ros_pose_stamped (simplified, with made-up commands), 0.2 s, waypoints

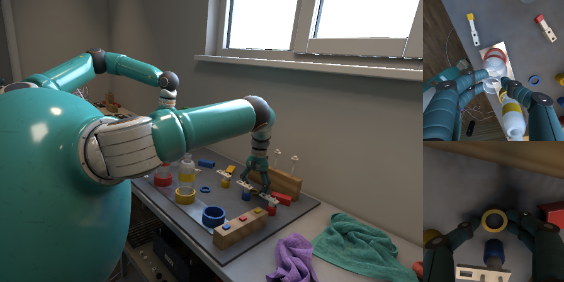R 605 -261 29, 0 -1 -100, 0 -100 1, 41, tips 0 -30 146, 12 28 147, -12 28 147. L 411 51 189, -3 3 -100, 80 -60 -4, 18, tips 0 18 145, 12 -17 146, -12 -18 146. Base. Camera -256 -602 510, 80 52 -31, 57 -82 8
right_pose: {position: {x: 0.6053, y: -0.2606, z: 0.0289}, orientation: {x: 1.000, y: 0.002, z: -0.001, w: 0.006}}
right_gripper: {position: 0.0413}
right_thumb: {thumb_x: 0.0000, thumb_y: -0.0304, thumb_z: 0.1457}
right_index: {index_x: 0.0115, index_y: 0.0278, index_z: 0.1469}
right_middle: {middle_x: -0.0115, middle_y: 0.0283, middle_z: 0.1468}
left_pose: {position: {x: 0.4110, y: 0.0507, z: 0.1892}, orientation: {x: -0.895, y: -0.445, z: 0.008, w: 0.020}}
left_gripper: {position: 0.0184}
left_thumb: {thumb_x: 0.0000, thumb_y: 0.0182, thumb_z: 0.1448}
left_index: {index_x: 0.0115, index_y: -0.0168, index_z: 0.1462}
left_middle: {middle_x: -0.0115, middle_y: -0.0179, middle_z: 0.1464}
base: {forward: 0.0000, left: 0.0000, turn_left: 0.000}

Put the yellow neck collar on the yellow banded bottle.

right_pose: {position: {x: 0.6052, y: -0.2618, z: 0.0266}, orientation: {x: 1.000, y: 0.002, z: -0.002, w: 0.007}}
right_gripper: {position: 0.0235}
right_thumb: {thumb_x: 0.0000, thumb_y: -0.0262, thumb_z: 0.1453}
right_index: {index_x: 0.0115, index_y: 0.0218, index_z: 0.1469}
right_middle: {middle_x: -0.0115, middle_y: 0.0233, middle_z: 0.1468}
left_pose: {position: {x: 0.4112, y: 0.0505, z: 0.1889}, orientation: {x: -0.895, y: -0.445, z: 0.009, w: 0.020}}
left_gripper: {position: 0.0212}
left_thumb: {thumb_x: 0.0000, thumb_y: 0.0202, thumb_z: 0.1448}
left_index: {index_x: 0.0115, index_y: -0.0188, index_z: 0.1462}
left_middle: {middle_x: -0.0115, middle_y: -0.0199, middle_z: 0.1464}
base: {forward: 0.0001, left: 0.0001, turn_left: 0.000}
